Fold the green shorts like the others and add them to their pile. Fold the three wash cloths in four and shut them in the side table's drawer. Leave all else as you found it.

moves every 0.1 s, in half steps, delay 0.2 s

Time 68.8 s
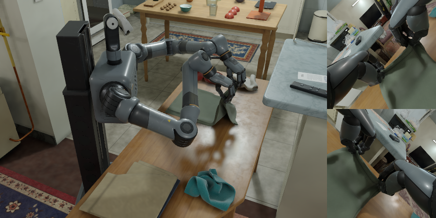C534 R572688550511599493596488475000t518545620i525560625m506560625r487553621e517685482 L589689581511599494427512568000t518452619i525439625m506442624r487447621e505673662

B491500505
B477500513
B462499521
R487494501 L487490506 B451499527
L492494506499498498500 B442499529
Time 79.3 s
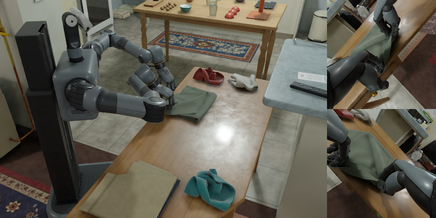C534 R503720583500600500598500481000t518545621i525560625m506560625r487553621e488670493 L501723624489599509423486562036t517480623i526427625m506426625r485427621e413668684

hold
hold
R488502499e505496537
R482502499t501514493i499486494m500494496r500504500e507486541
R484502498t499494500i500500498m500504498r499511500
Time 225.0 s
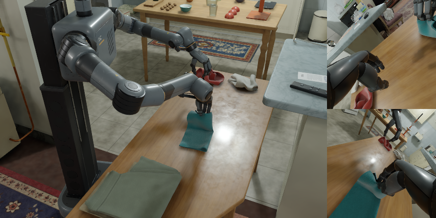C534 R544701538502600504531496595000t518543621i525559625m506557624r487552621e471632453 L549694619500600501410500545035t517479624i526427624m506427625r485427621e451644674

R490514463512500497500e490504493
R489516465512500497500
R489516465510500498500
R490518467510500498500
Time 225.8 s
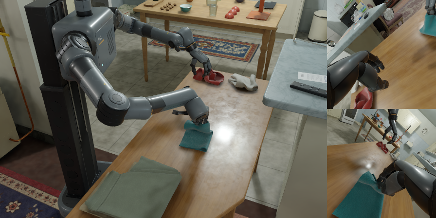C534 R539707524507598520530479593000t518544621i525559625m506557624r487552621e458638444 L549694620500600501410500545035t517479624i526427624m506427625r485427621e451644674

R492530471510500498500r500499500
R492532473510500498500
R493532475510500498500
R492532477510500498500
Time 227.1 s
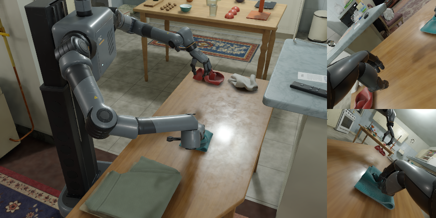C534 R535720513511593536529462588000t517544621i525558625m506557624r487551621e449650445 L549694620500600501410500545035t517479624i526427624m506427625r485427621e451644674

R500502491488500503500
R500502489485500505500
R500502489483500505500
R500502489483500505500
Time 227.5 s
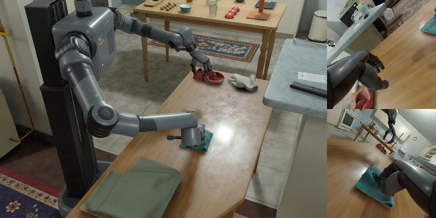C534 R535720512510595530529468590000t517544621i525558625m506557624r487551621e450648444 L549694620500600501410500545035t517479624i526427624m506427625r485427621e451644674

R500502489486500504500
R500504491493500503500
Rt504524488
hold
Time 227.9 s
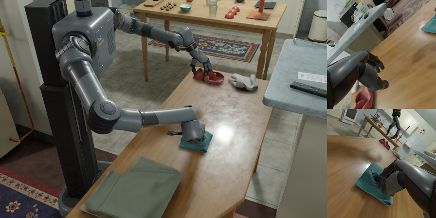C534 R535719510507598520530479593000t517544621i525558625m506557624r487551621e452642442 L549694620500600501410500545035t517479624i526427624m506427625r485427621e451644674

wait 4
R499506498
hold
hold
hold
R501504493496500502500t503521490i498481492m500492496r500501500
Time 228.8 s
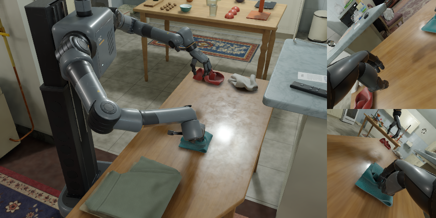C534 R535720511507598520530479593000t517544621i525559625m506557624r487551621e453642442 L549694619500600501410500545035t517479624i526427624m506427625r485427621e451644674

R501506493491500504500t501510497i499489496m500496498r500504500
R500506496486498504500t500492502i500501499m500504500r499511500
R501504497483498505500t499490502m500503500r499508500
R500504496479500507500t499483502i501507499m500508499r499508500
R500502496479500507500t500490502i500504500m500503500r500503500
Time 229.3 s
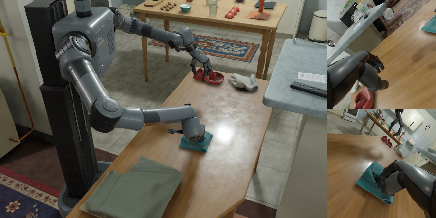C534 R535720510505599514530485594000t517543621i525559625m506559625r487555621e454641442 L549694619500600501410500545035t517479624i526427624m506427625r485427621e451644674

R498502495479500507500t500491501i501507501m500506501r499507500
R498502495477500508500t500498500i500503500m500502500r500505500e538474516
R495502493477500508500t500494500i501508500m500507500r499509500
R493500494479500507500t500499500i500501500m500502500r500503500
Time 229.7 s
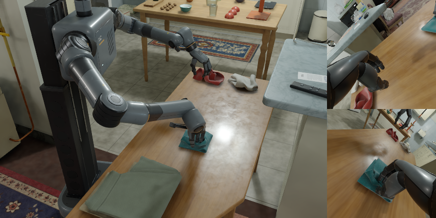C534 R534720509499600499530502595020t517528624i525564624m506564624r486563621e458636443 L549694619500600501410500545035t517479624i526427624m506427625r485427621e451644674

R491502495486500504500t500494500i501506500m500507500r499508500
R490504493495500502500t500494500i501506500m500509500r499509500
R490504491m500509500r499510500
R490504491i500505500m500507500r499507500
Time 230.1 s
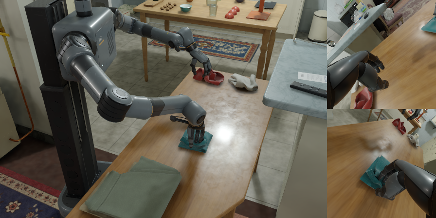C534 R533720508495599484530517594028t517525624i526569625m506570625r485570621e462632444 L549694620500600501410500545035t517479624i526427624m506427625r485427621e451644674

R488506488
R487506486
R486506484m500499500r500501500
R488506481r500499500
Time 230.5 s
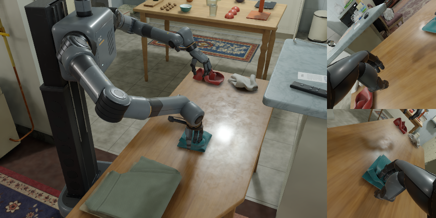C534 R530720507495599484530517594042t517519624i526576624m506579624r485579621e460632443 L549694620500600501410500545035t517479624i526427624m506427625r485427621e451644674

R487506480i500499501m500497500r500498500
R487504480m500497500r500497500
R489504479m500496500r500497500
R489504479i500499500r500497500
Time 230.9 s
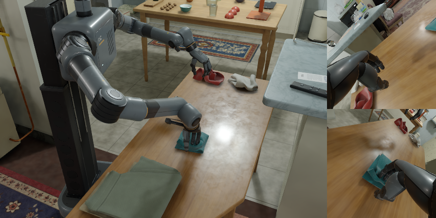C534 R528720504495599484530517594043t517519624i526577625m506579624r485579621e457631441 L549694620500600501410500545035t517479624i526427624m506427625r485427621e451644674

R489504481m500497500
R492502482i500499499
R493498484m500498500
R493494484
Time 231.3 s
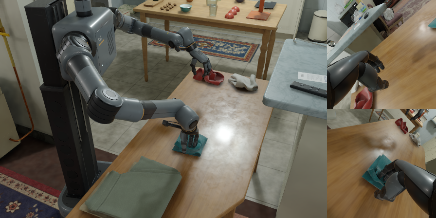C534 R525720500495599484530517594040t517519624i526575625m506576624r485576621e455630439 L549694620500600501410500545035t517479624i526427624m506427625r485427621e451644674

R494492485
R497494488m500501500
hold
hold
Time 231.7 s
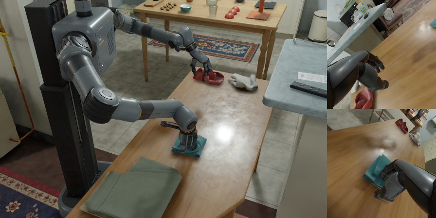C534 R523718497495598484530517594039t517519624i526575624m506574624r485575621e452628437 L549694619500600501410500545035t517479624i526427624m506427625r485427621e451644674

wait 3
R501502497
hold
hold
R498488495504508498500
R495472493507518497500
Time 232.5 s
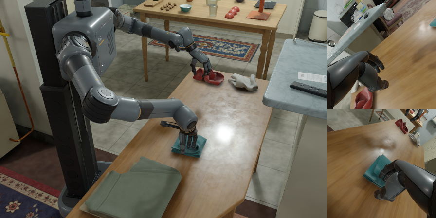C534 R523718497494598484530517594040t517519624i526575624m506575624r485575621e452628437 L549694619500600501410500545035t517479624i526427624m506427625r485427621e451644674

R492462491508528494500
R492458491510532493500
R492458491513532494500e474470485
R492458491513532494500
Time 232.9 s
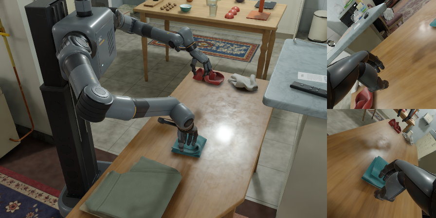C534 R523712496495599488542513590040t517519624i526575624m506575624r485575621e447624434 L549694620500600501410500545035t517479624i526427624m506427625r485427621e451644674

R492462492510528493500
R492470492509522496500
R495484493505512498500
hold
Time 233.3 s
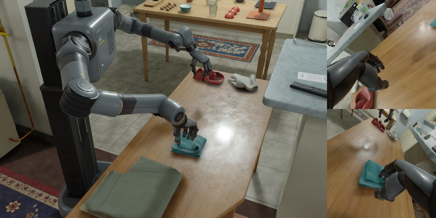C534 R521703495499600497562503578040t517519624i526575624m506575624r485575621e438617430 L549694619500600501410500545035t517479624i526427624m506427625r485427621e451644674

hold
hold
R501502493501496502500t500497500i500503500m500503500r500503500 L486506489501506497500t500502500i500498500m500498500r500498500
R503500488501494502500t500493500i501507500m500507500r499507500 L470510481503512492500t500508500i501493500m500493500r499493500
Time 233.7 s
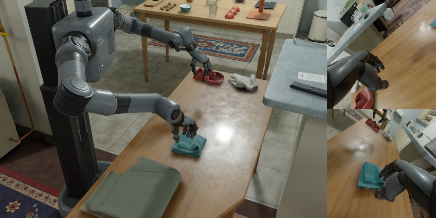C534 R520700495500600499567500575040t517519624i526575624m506575624r485575621e436616429 L549694619500600501410500545035t517479624i526427624m506427625r485427621e451644674

R504500485500492500500 L456514474508518488500t500513500i501488500m500487500r499488500
R505500482500488500500 L447516469508522483500
R506500480501486502500 L440520463509526481500
R508500479503486501500 L435524461509530481500
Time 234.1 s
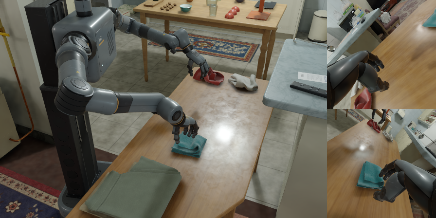C534 R521700494500600499564501577050t517514624i527580624m506581624r484581621e436615429 L544695617506600503414503552048t517485624i527421625m506421625r484420621e446644675

R508500479500486500500 L430524459509530481500i500499500r500499500
R508500479500484500500 L430522459511530480500
R508500479501484502500 L431522458511530480500
R507500477501486502500 L431524458511530480500
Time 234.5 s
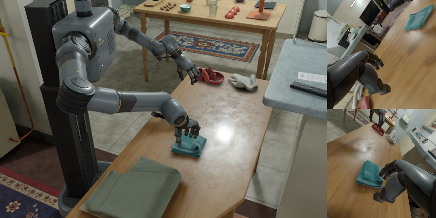C534 R522699491500600499556500583053t516512624i527582624m506582624r484582621e438615429 L530699609522597507428511569061t517492624i527415624m506414625r484414621e434646675

R508500479500486500500 L430526461511530480500
R508500479500484500500 L431526462511530480500
R508498479501484502500 L430524461511530480500
R508500479501486502500e523500507 L430524461511530480500
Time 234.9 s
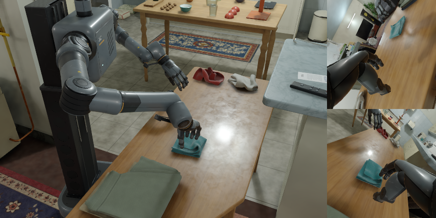C534 R524699487500600500546500589053t516512624i527582624m506582624r484582621e439616430 L516703602538592508448514584062t517492624i527414625m506414625r484414621e422647674

R508500479500486500500e523498507 L430526461511530480500
R508500479500486500500e523500507 L431526462511530480500
R506500480500486500500e523502507 L433526462510530478500
R507500482501486502500 L434524463508530479500
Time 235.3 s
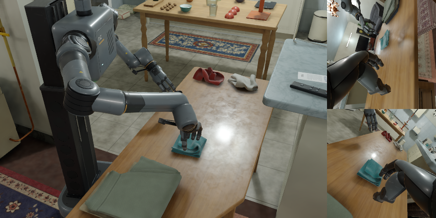C534 R526698483500600500534500594053t516512624i527582624m506582624r484582621e442617431 L500707593555583504473513596062t517492624i527414625m506414625r484414621e407647670

R509500481503484501500 L431526462509530481500
R509500481502484499500 L434526463511530480500
R507500482500488500500 L442524467509528481500
R506500484500488500500 L445520469508524483500
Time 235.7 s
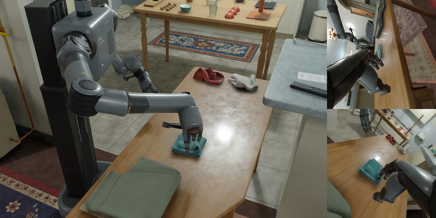C534 R527697480500600501525500597053t516512624i527582624m506582624r484582621e444619432 L488711586567575497494509599062t517492624i527414625m506414625r484414621e399645667

R507500486500490500500 L456518475508518488500
R506502489500492500500 L467514479507514490500
R503504492 L484510488502508495500
hold
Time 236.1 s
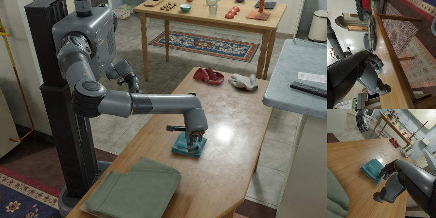C534 R528696477500600501516499599053t516512624i527582624m506582624r484582621e446620432 L476714580574566489513502599062t517492624i527414625m506414625r484414621e393644664

hold
hold
hold
hold
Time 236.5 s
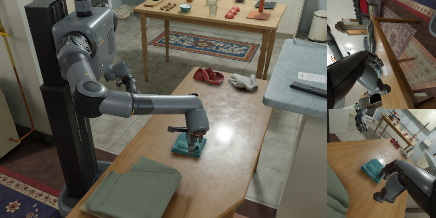C534 R529696477500600501515499599053t516512624i527582624m506582624r484582621e447620433 L474715579575564487517500599062t517492624i527414625m506414625r484414621e392644663

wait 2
B500500502
B500500507
B499500514
R501502497 B498500523
B498500530
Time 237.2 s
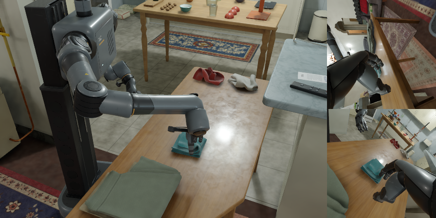C534 R530697478500600501514499599053t516512624i527582624m506582624r484582621e449620433 L474715579575564488516501599062t517492624i527414625m506414625r484414621e390644663

R502502499 B497500538
L501504497 B497500543
B496500550
L501502497 B496500555
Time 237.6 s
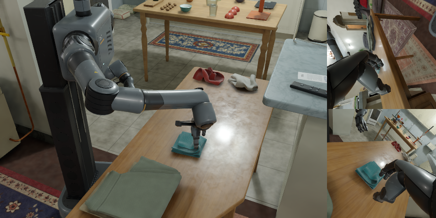C534 R535696488500600501506499600053t516512624i527582624m506582624r484582621e457620437 L471715585576564494508501600062t517492624i527414625m506414625r484414621e381644662

B496500561
R500502500 B495500566
B494500576
B494500581
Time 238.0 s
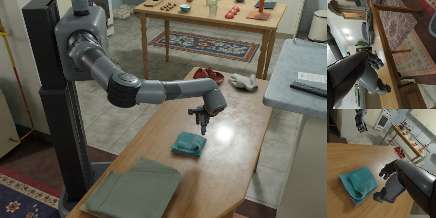C534 R543696509500600501490499600053t516512624i527582624m506582624r484582621e473620446 L465715594576565505492501600062t517492624i527414625m506414625r484414621e364644657

R479488496 L477500497 B494500580
B494500582
B494500584
B494500584
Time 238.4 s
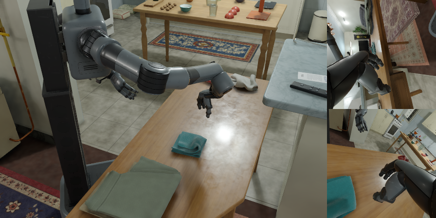C534 R548696541500600500468500595053t516512624i527582624m506582624r484582621e493619462 L452715607573565522470501595062t517492624i527414625m506414625r484414621e338642642

B494500585
B494500587
B494500588
R500500489500500500500 B494500586
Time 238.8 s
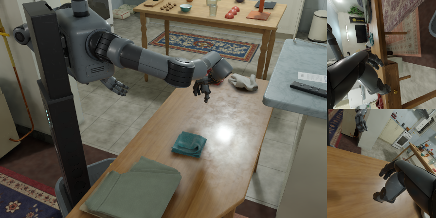C534 R547698574499600501446498584053t516512624i527582624m506582624r484582621e511618487 L438715615565565540448500585062t517492624i527414625m506414625r484414621e316640623

R507506486 B494500582
B494500579
B493500581
B493499579
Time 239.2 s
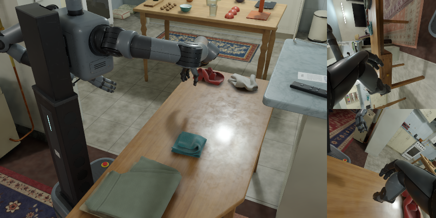C534 R534697609499600500427499568053t516512624i527582624m506582624r484582621e523618515 L419715621553565555428500570062t517492624i527414625m506414625r484414621e301639599

B494499572
R502500490 B496500563
B497500555
B497500549
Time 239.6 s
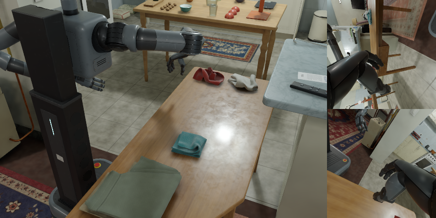C534 R514696639499600499412500548053t516512624i527582624m506582624r484582621e527618547 L400715623538565566413501550062t517492624i527414625m506414625r484414621e290640569

B497500544
B497500538
B498500530
R502500495 B498500522
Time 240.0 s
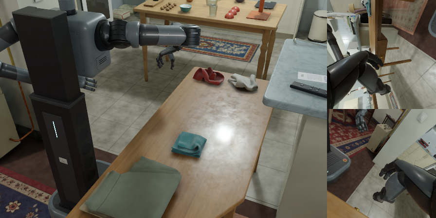C534 R502697652499600499407500536053t516512624i527582624m506582624r484582621e527618561 L391715622529565570408500538062t517492624i527414625m506414625r484414621e289640556

R503502497 L501502497 B499500515
L501502497 B499500507
B502500502
R500500496 B509500500
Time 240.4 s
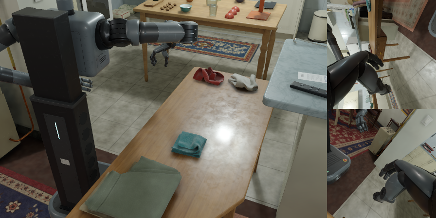C534 R495697659499600499404500529053t516512624i527582624m506582624r484582621e525618569 L385715620524565572405500531062t517492624i527414625m506414625r484414621e289640548

B518500499
B527500498
B536500498
B544500498
